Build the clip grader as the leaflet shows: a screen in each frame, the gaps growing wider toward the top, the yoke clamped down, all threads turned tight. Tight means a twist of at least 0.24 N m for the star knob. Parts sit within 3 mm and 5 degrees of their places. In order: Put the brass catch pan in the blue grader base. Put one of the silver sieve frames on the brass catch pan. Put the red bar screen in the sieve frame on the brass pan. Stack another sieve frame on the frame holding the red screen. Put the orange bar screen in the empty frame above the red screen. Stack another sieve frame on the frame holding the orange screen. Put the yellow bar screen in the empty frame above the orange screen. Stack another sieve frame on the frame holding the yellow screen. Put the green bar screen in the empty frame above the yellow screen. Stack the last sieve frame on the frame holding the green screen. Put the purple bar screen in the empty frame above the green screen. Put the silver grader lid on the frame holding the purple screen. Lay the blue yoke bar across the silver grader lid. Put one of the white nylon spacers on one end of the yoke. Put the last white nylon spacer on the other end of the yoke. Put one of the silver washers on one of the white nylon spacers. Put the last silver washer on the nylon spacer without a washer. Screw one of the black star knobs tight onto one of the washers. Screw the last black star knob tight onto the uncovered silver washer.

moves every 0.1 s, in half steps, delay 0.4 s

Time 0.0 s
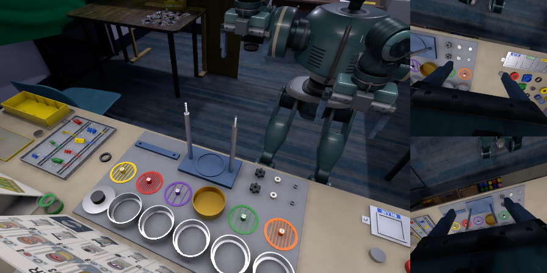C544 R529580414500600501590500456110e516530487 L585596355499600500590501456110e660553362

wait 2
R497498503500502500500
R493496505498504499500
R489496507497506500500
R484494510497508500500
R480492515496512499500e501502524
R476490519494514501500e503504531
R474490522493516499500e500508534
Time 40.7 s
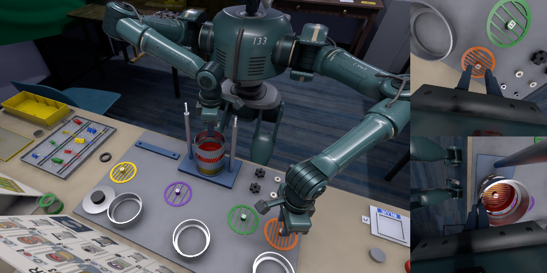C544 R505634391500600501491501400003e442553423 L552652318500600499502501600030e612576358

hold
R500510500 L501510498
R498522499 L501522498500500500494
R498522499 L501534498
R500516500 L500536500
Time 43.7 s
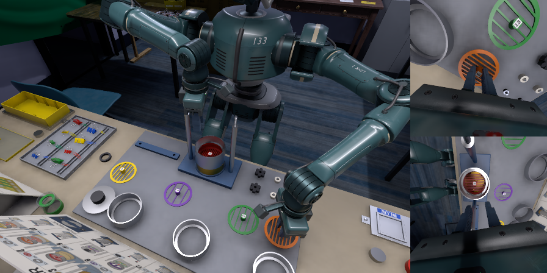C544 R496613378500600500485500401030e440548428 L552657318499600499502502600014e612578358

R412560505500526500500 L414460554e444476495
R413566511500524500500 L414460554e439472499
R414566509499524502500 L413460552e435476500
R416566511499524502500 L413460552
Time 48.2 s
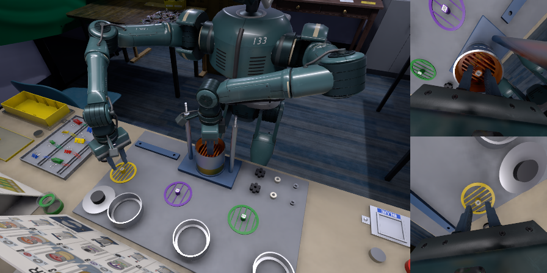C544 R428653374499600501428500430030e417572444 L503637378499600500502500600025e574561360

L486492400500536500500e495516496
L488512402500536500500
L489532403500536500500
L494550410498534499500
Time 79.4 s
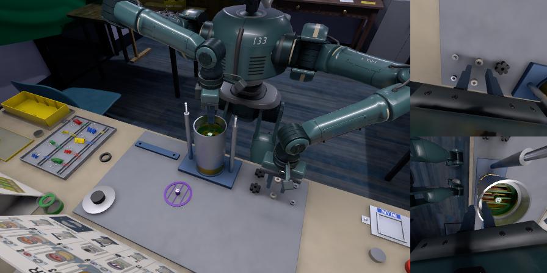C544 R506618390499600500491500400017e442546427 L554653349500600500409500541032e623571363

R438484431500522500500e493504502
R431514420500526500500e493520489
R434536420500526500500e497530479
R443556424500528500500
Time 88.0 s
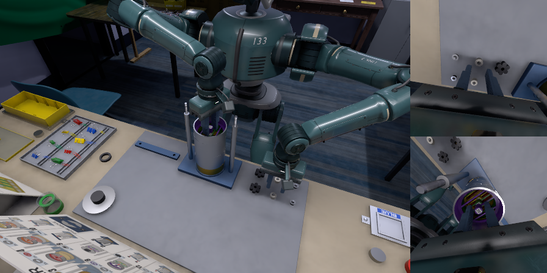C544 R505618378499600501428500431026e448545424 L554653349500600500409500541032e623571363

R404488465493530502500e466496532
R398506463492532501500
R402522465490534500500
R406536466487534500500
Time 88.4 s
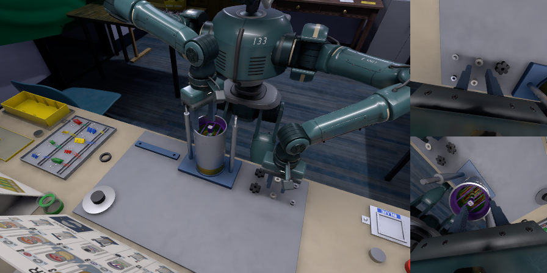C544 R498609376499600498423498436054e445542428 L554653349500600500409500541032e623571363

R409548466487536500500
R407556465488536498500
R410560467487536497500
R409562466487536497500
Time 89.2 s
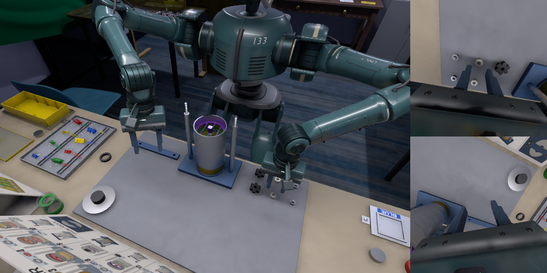C544 R458624361496599484402493483054e430550437 L554653349499600500409500541032e623571363

R409560466487536497500e488548493
R407558467488536498500
R415554471488534498500
R437542476490524500500
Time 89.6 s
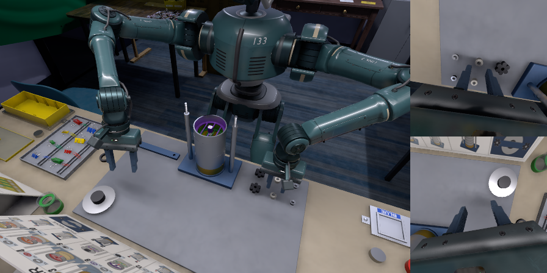C544 R439637354493597476401495510054e425560437 L554653349500600499409500541032e623571363

R459526484493516499500
R481512492
hold
hold
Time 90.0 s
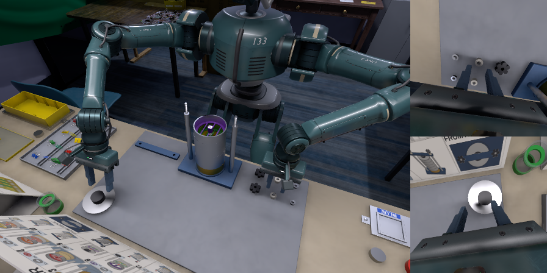C544 R420649348488595471406499535054e423570435 L554653349500600499409500541032e623571363

R500500500
hold
R500500500
hold
hold
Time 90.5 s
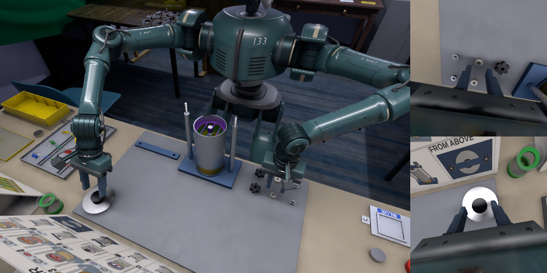C544 R416651346486594469408500539054e423573434 L554653349500600500409500541032e623571363

R500510500
R500522500500502500494
R500534500
R500536500e498528496
R500532500e496530502
R500522500
R500510500
hold
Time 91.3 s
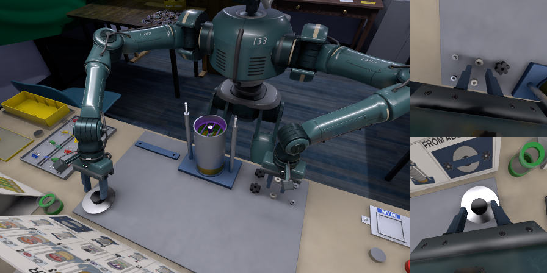C544 R416654346486594469408500540054e423575433 L554653349500600500409500541032e623571363

hold
R500500500500500500460
R500500500500500500460
R500500500500500500460
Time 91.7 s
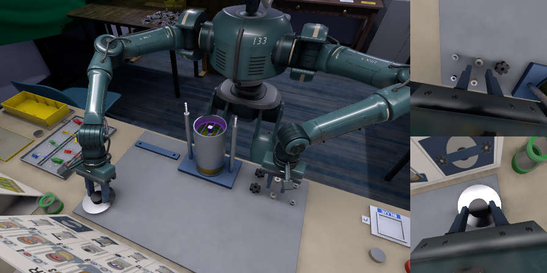C544 R416660346486594469408500540048e423579433 L554653349500600500409500541032e623571363

hold
hold
hold
R500482500
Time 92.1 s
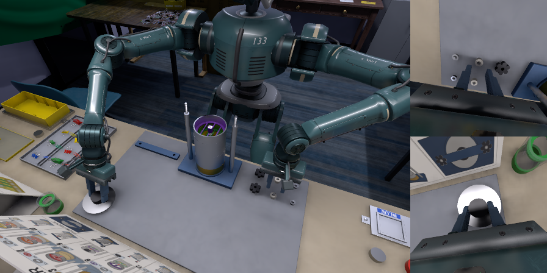C544 R416660346486594469408500540039e423579433 L554653349500600500409500541032e623571363

R504462501
R527440505
R552428512
R575426516
R588432519
R594436521
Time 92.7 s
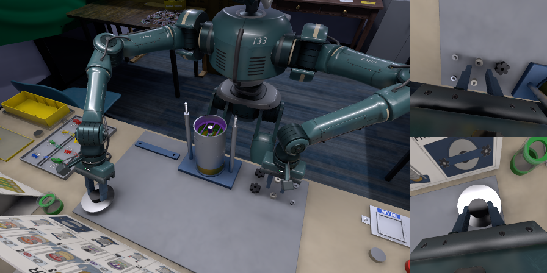C544 R417657346486594469408500540039e423577434 L554653349500600500409500541032e623571363

R594436521e516448503
R596434519501498498500e521448499
R594434518e524452496
R596436519e526454493
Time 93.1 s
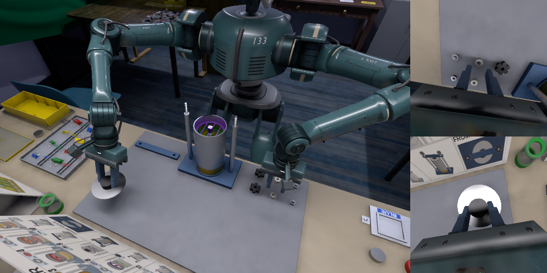C544 R431642349486594469408499540039e423567437 L554653349500600500409500541032e623571363

R593436520
R594434521
R593436523
R596438525
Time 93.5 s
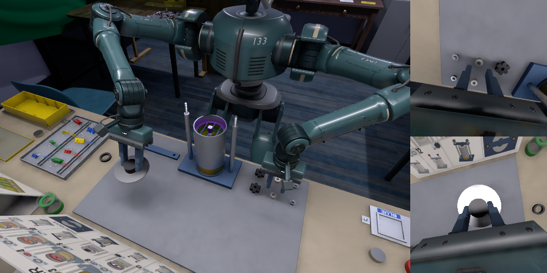C544 R450628354486594469408499539039e427556437 L554653349500600500409500541032e623571363

R597446531
R596456541
R596468551e544458497
R591482560e543460502
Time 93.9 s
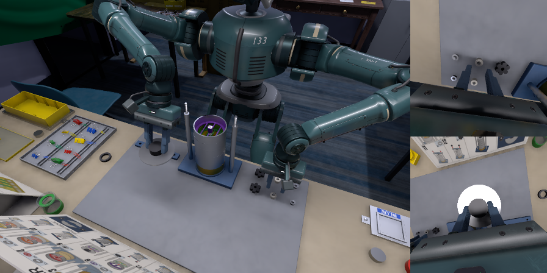C544 R470615358486594469408499539039e434547435 L554653349500600500409500541032e623571363

R584492565500500500500
R563500552
R539502535
R518500515
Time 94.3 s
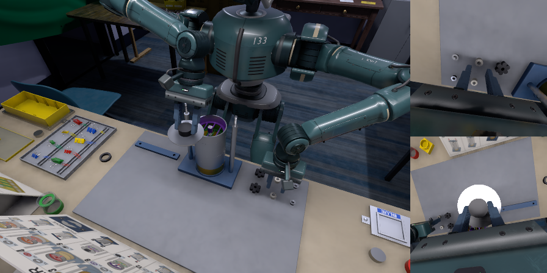C544 R490605367486594469408499540039e443539433 L554653349500600500409500541032e623571363

R506500505
hold
hold
hold
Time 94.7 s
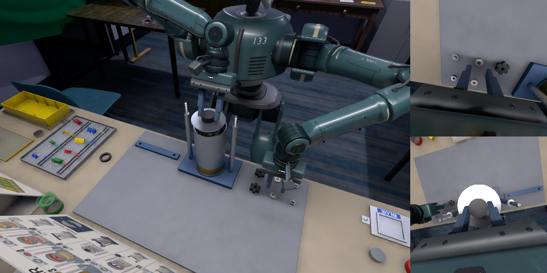C544 R503604377485594469408499540039e450533433 L554653349500600500409500541032e623571363

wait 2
R499510502
R497522500
R497522500
R500516500
R502514501
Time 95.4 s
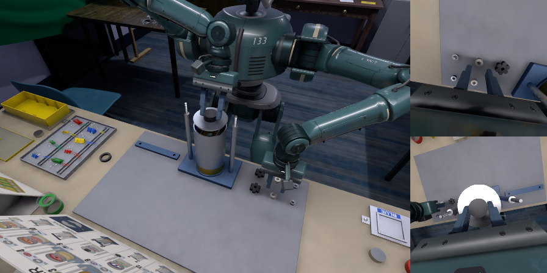C544 R505605378486594469408499540039e450533433 L554653349500600500409500541032e623571363

R500516500
R500510500
R500504500
hold
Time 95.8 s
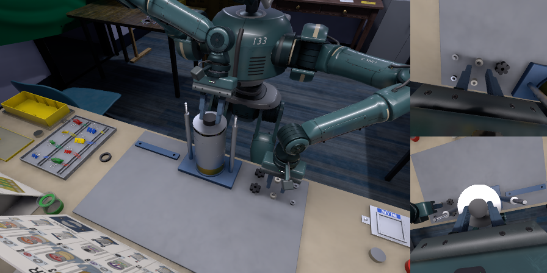C544 R504609378486594469408499540039e450534432 L554653349500600500409500541032e623571363

hold
R500502500500502500513
hold
hold
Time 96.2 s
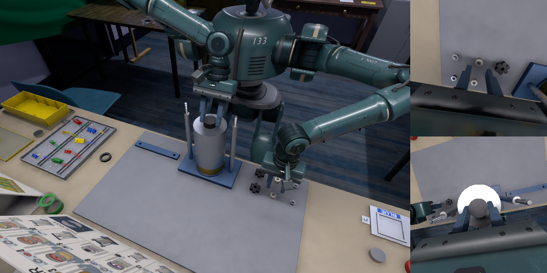C544 R504611378486594469408499539039e450535431 L554653349500600500409500541032e623571363

R500500500
hold
hold
R500484500
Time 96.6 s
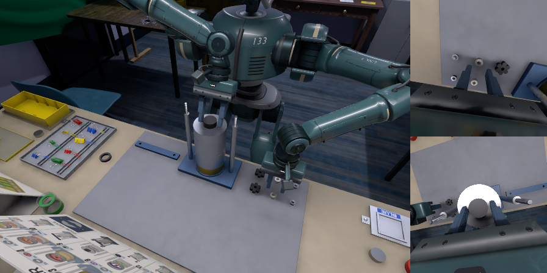C544 R504611378485594469408499540049e450535431 L554653349500600500409500541032e623571363

R494468498500498500490
R473458488500486503500
R449460476502472504500
R422474472505460507500
R405490473508450509500
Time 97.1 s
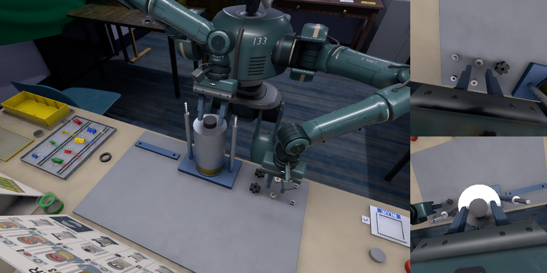C544 R504609378485594469408499540051e450535431 L554653349500600500409500541032e623571363

R400512492510444510500e426542542
R405532517511440509500e427546551
R416550542511440509500e429550558
R427560557514446509500
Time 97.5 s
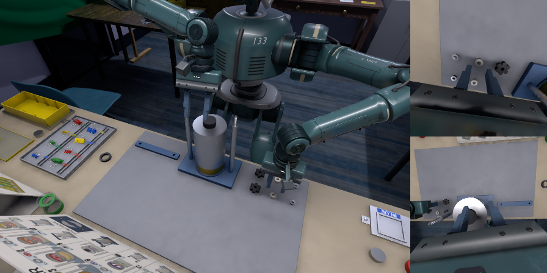C544 R495602374488594468403496523042e441537436 L554653349499600500409500541032e623571363

R435564563514448509500
R438566563512450507500
R439572564512448507500
R443576559515448507500
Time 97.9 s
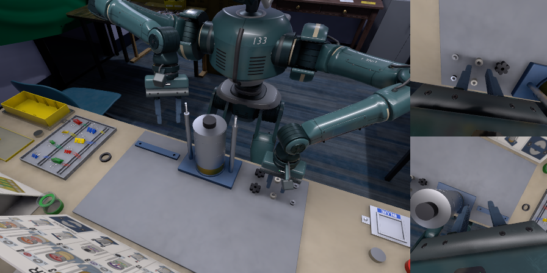C544 R473610379496596473404489476042e426547446 L554653349499600500409500541032e623571363

R455586548518448507500e480540530
R467596537518448507500e488536508
R481600523517450504500e494532485
R491598514517454504500
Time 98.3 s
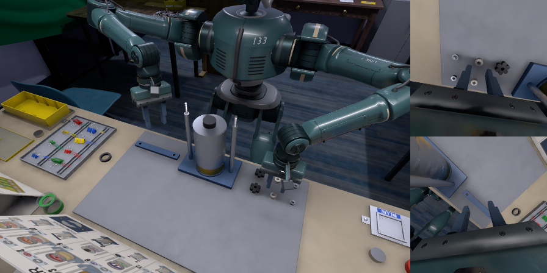C544 R460624392500598482420489441042e415559459 L554653349499600500409500541032e623571363

R498578506513466503500
R500550503509478502500
R500522500503490503500
hold
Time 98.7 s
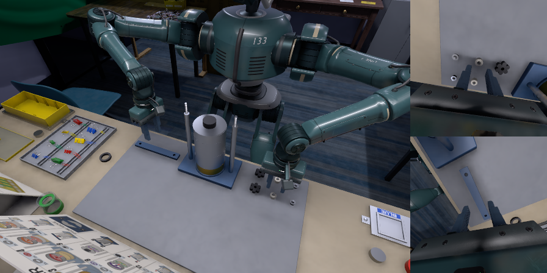C544 R454644399501600495448496415042e412567462 L554653349499600499409500541032e623571363

R500500500500500500500
hold
hold
hold
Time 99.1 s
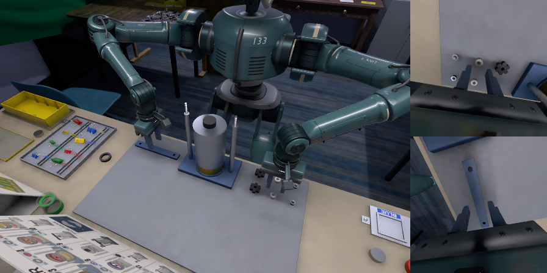C544 R454654400499600501460500408042e412571456 L554653349500600500409500541032e623571363

hold
R500510500
R501522498498500499493
R501534498
R500538500
R500534500
R500524500
hold
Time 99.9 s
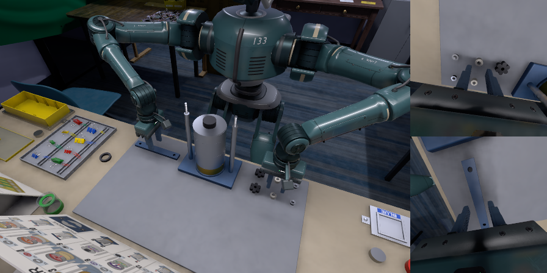C544 R454656399500600500460500408037e412572456 L554653349500600500409500541032e623571363

R500502500
hold
R500500500500500500465
hold
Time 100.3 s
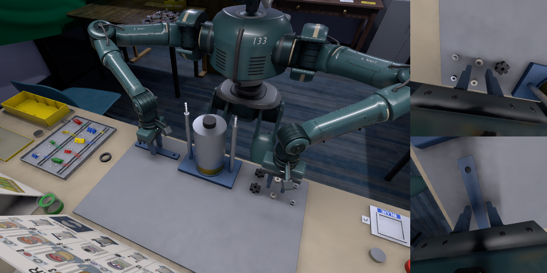C544 R454663399500600500461500408035e412575454 L554653349500600500409500541032e623571363

hold
R500500500
hold
hold
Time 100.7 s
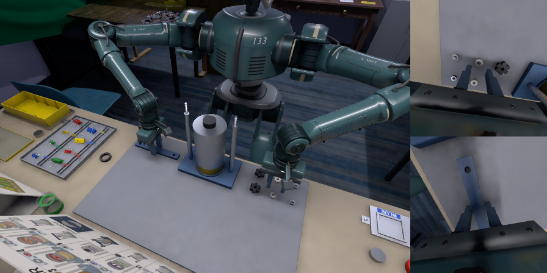C544 R454663399500600500460500408027e412576454 L554653349500600500409500541032e623571363

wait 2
R500484500
R503466497
R510436485e506466499
R516412474
R521398465
R523398462
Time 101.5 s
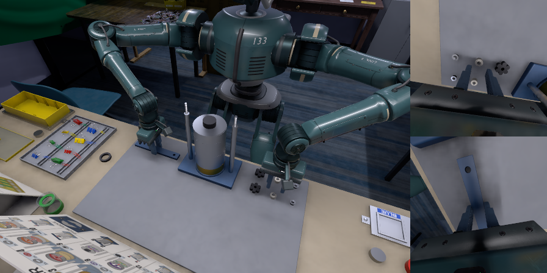C544 R454662400500600500460500408025e412575454 L554653349500600500409500541032e623571363

R525402461
R525400461e525452476
R526400462
R529400462
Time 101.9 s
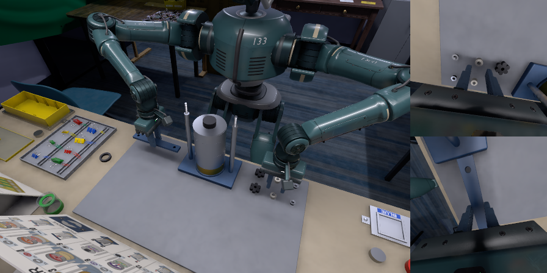C544 R457646395500600500460500408025e414568453 L554653349500600500409500541032e623571363

R536404463
R548410464
R565420468
R579432474e556456458
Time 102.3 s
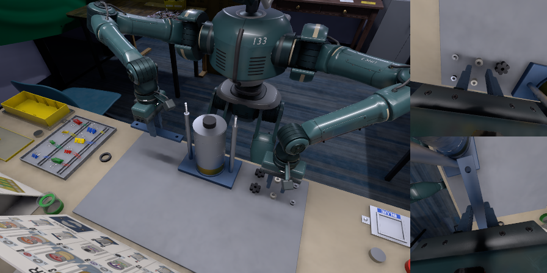C544 R462625387500600500460500408025e419558448 L554653349500600500409500541032e623571363

R590444479e561458457
R598454482e565466456
R598462485e564474457
R591466487e563476461
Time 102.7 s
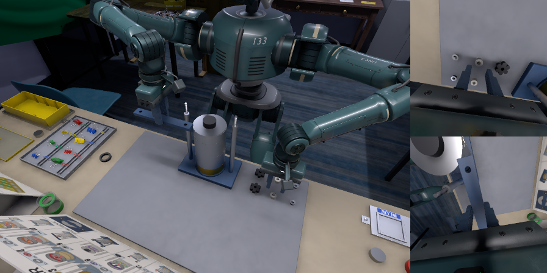C544 R472606379500600500460500408025e428550440 L554653349500600500409500541032e623571363

R570474491
R544484494
R521492497
hold
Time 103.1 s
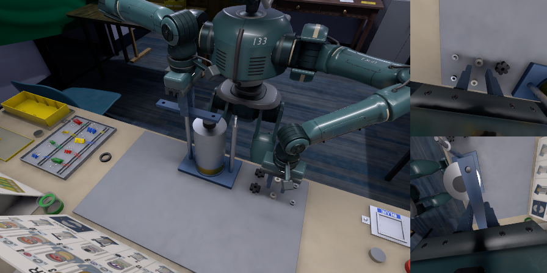C544 R492596375499600500460500408025e441543431 L554653349500600500409500541032e623571363

hold
hold
hold
hold
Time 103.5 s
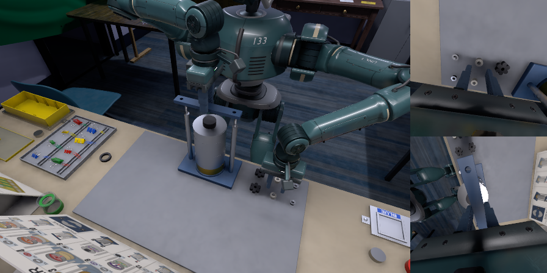C544 R502593374499600500460500408025e449540426 L554653349500600500409500541032e623571363

hold
R502502510 L497508495
R506508518 L496520489498498499496
R508512522 L496530489
R509512520 L498536493
R505510512 L498532499
R502510504 L500522500
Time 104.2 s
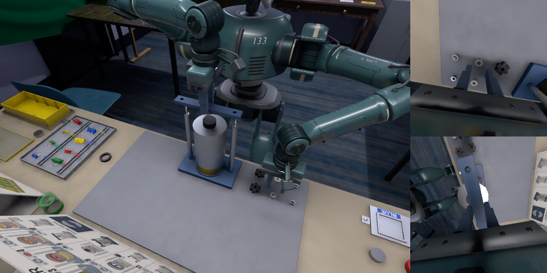C544 R503593374499600500460500408025e448540427 L554653349500600500409500541032e623571363

R500510500
R502512501
R502518501
R500528500
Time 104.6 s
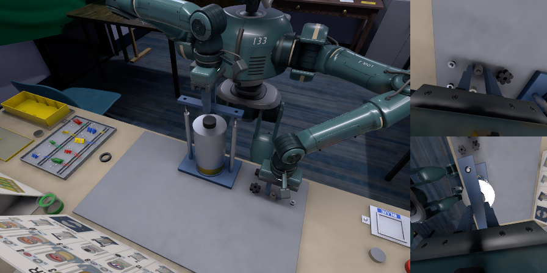C544 R504596378499600500460500408025e447540428 L553661347500600499409501540028e620574361

R498530499
R500530500 L500500500
R500522500
R500516500
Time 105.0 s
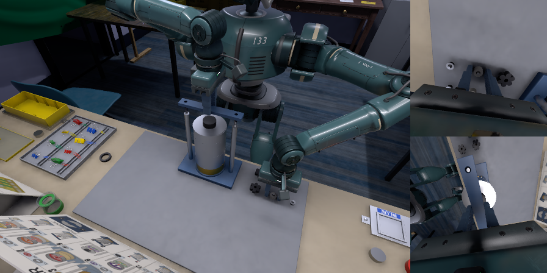C544 R504599378500600500460500408025e447542427 L553662347500600499408501540028e620575361

hold
hold
R500498500
hold
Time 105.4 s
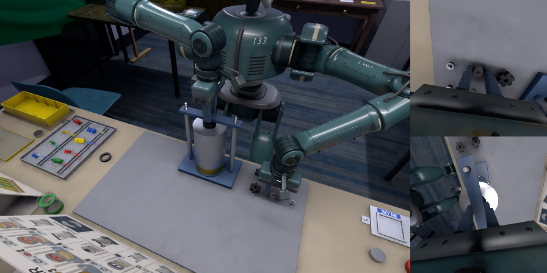C544 R504606378499600500460500408025e446544426 L553662347500600499408501540028e620575361

R500500500500500500512 L500500500500500500472
hold
hold
hold
hold
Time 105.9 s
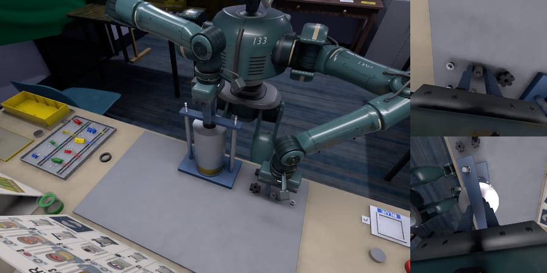C544 R504607378500600500460500408025e446545425 L553662347500600499408501540028e620575361

hold
R499486502 L500486500
R492474504e500484513 L499466502
R471474513 L495440512
R444482524 L489420522
